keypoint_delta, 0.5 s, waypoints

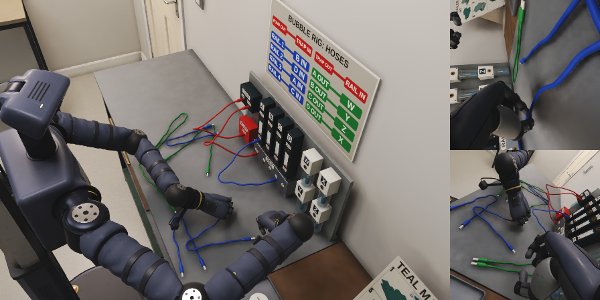R 125 1012 635, 0 100 0, -41 0 91, 12, tips 17 28 106, 17 66 108, 7 44 74, -10 40 66, -22 39 59. L 8 1129 833, 40 68 62, -84 0 54, 1, tips 16 -35 124, 16 -57 126, 7 -45 63, -10 -43 56, -22 -41 51. Base. Camera 1157, 0 71 71, 100 0 0

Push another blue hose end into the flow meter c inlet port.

R495575634456497487471497501t500500500i500500500m500500500r500500500l500500500 L500500500504500498497500503t502488496i502512496m500500500r500500500l500500500 B500500500
